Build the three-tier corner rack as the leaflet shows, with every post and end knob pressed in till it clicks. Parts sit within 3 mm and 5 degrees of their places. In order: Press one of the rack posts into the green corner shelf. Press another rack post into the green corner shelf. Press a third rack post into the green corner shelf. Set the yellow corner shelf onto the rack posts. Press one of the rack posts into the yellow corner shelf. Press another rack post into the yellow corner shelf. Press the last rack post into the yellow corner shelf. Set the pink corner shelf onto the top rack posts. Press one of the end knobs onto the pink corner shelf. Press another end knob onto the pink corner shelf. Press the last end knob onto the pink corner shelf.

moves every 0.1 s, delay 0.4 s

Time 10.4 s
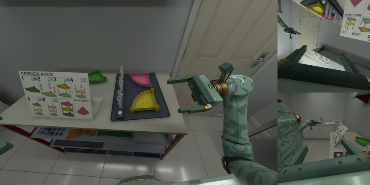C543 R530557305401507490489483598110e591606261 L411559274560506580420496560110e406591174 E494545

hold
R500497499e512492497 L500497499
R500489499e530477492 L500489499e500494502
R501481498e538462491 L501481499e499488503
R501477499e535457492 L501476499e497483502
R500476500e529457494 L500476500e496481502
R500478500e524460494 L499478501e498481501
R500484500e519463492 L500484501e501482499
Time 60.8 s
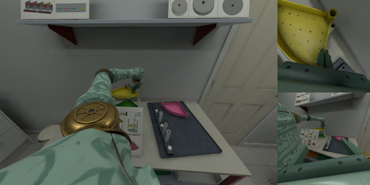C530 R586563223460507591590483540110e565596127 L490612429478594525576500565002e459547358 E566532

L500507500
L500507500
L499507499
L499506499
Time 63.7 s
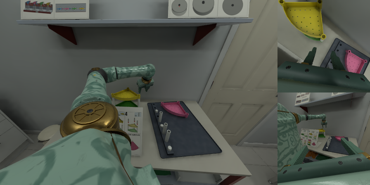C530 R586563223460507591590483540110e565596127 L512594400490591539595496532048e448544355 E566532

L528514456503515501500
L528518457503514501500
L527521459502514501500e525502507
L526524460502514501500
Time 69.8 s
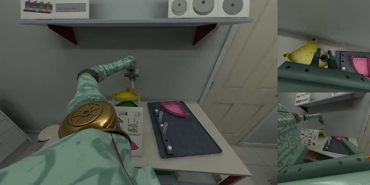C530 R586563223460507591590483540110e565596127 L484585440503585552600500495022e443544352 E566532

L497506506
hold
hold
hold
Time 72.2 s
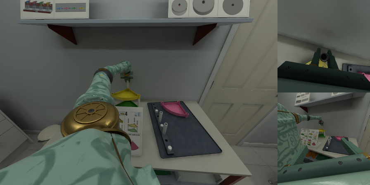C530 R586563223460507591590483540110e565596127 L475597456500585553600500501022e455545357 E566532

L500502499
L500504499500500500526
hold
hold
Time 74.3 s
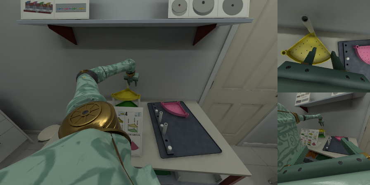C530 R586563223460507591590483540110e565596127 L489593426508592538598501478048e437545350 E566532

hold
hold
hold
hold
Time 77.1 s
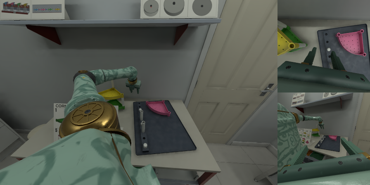C530 R586563223460507591590483540110e565596127 L493605417510594533596500471048e435546349 E566532

L515518466
L519524458
L520526456
L519525457500500500500
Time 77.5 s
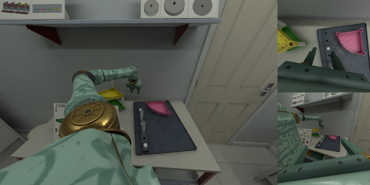C530 R586563223460507591590483540110e565596127 L495605412510594533596500471048e434545348 E566532

L517523461e504502504
L511521473e505503504
L506518487e505502504
L501511495e503501502
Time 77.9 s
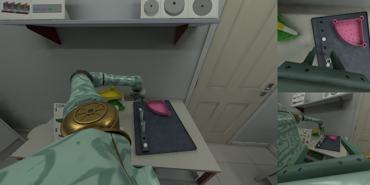C530 R586563223460507591590483540110e565596127 L503616394509594533596500472048e434545348 E566532

L500503499
hold
hold
L502507500
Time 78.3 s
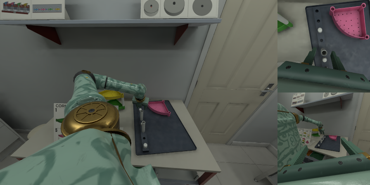C530 R586563223460507591590483540110e565596127 L506623386509594533596500472048e436546349 E566532

L504516501
L503523501
L500526500
L499524500
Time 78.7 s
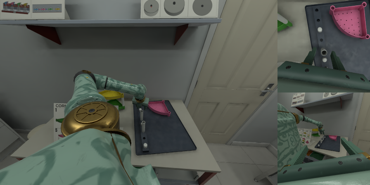C530 R586563223460507591590483540110e565596127 L507624386509594533596500472048e437546349 E566532

L499519499
L500510499
hold
hold
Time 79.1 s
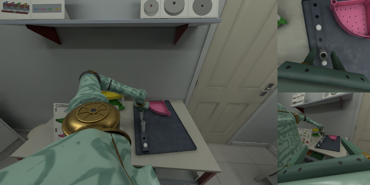C530 R586563223460507591590483540110e565596127 L507634386509594532596500472048e441546351 E566532

L500499500500500499460
L500499500500500499460
L499500500500500500460
L500500500501500500477
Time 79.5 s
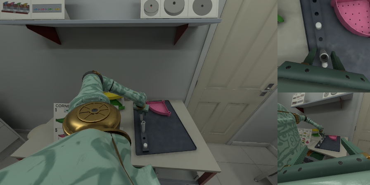C530 R586563223460507591590483540110e565596127 L507638386509594533596500472048e443547352 E566532

L500499500
L500492500500500500500
L499484501
L496474504500499500500
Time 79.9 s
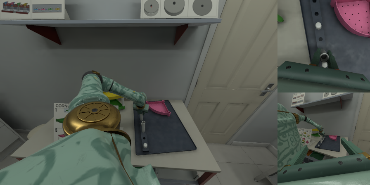C530 R586563223460507591590483540110e565596127 L507638386510594533596500472022e443547352 E566532

L490467508500497500500
L481466516499495500500e479498489
L473468524500493500500e480500488
L469470528500492500500e482500488
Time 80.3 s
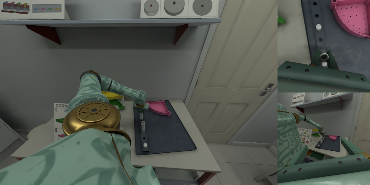C530 R586563223460507591590483540110e565596127 L507633387510594533596500472022e441546351 E566532

L467470530500492501500e484499489
L467470529500492501500
L468470529500492501500
L468471528500492501500
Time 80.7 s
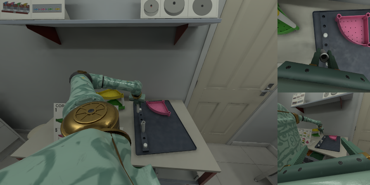C530 R586563223460507591590483540110e565596127 L497617396507594534598499481022e431545345 E566532

L468470528501492500500
L468470528501492500500
L468470528500492500500e502501501
L470472527500493501500e507502506
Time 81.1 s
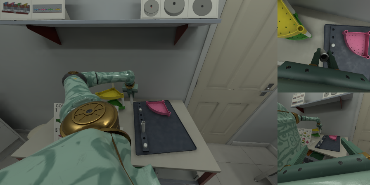C530 R586563223460507591590483540110e565596127 L483604409503594534600500492022e427545343 E566532

L474476524501494501500
L481487517501495501500
L489500509
L496503504
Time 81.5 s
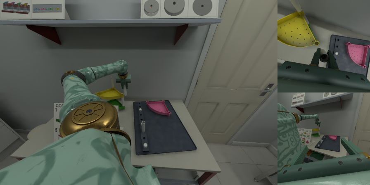C530 R586563223460507591590483540110e565596127 L469591421500594534600499503022e428544343 E566532

hold
hold
hold
hold
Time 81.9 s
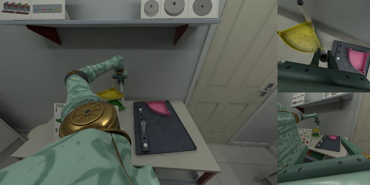C530 R586563223460507591590483540110e565596127 L464589426497594534600500508022e429544344 E566532

hold
hold
L500501499
hold
L500500500
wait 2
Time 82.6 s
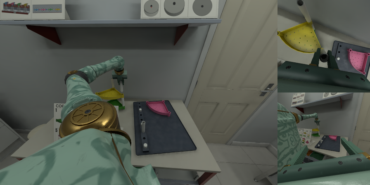C530 R586563223460507591590483540110e565596127 L464590426497594534600500508022e429544344 E566532

L500506499
L501512499
L500513500
L500512500
L499510500
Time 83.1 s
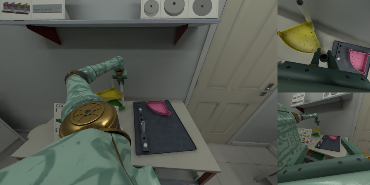C530 R586563223460507591590483540110e565596127 L464590426497594534600500508022e429544344 E566532

L499509499
L499508499
L500508500
hold
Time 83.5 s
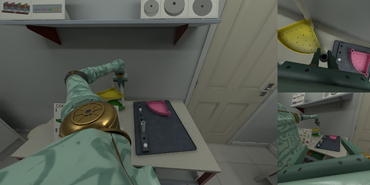C530 R586563223460507591590483540110e565596127 L464596426497594534600500508022e429545344 E566532

hold
L500503501
L500499501
L500497500
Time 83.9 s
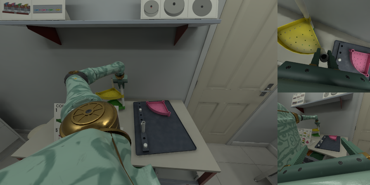C530 R586563224460507591590483540110e565596128 L464598427498594535600499508022e429545345 E566532

L500495500
hold
hold
hold
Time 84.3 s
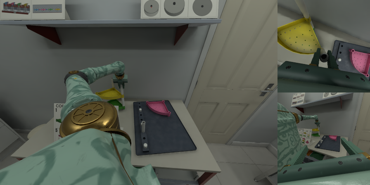C531 R586563223460507591590483540110e565596127 L464598426498594534600500508022e429544344 E566532

L499501500
L499503500500500501525
hold
L500501499
hold
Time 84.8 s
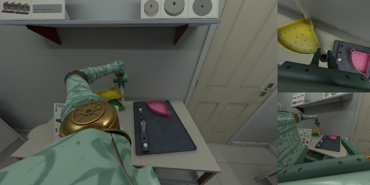C530 R586563223460507591590483540110e565596127 L464597426498594534600500508022e429544344 E566532

L500499500
L500492500
L501484499
L503474496e498501498
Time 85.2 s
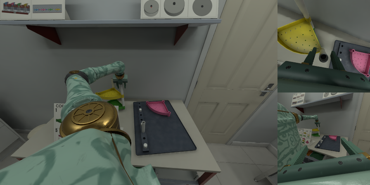C530 R586563223460507591590483540110e565596127 L464598426497594534600500508047e429544344 E566532

L507469490500502499500e497501498
L516478478501505499500e489500491
L524493466501507500500e486500489
L528503459501509500500e485501487
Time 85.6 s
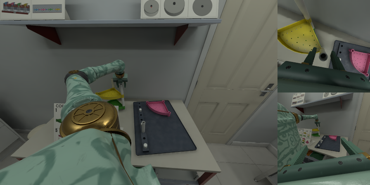C530 R586563223460507591590483540110e565596127 L464593426497594534600501508047e429544344 E566532

L530507458501509499500e486500488
L530510458500509499500e490501491
L530513458500509499500
L528519459500509500500
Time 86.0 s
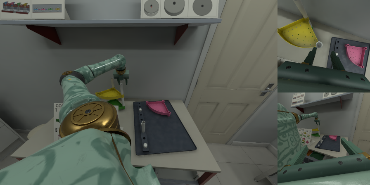C530 R586563223460507591590483540110e565596127 L470586417500593536600500501047e425544341 E566532

L529520460500509500500
L528523461500509499500e500502500
L527526461500508499500e503504503
L525528463500508499500e507502506
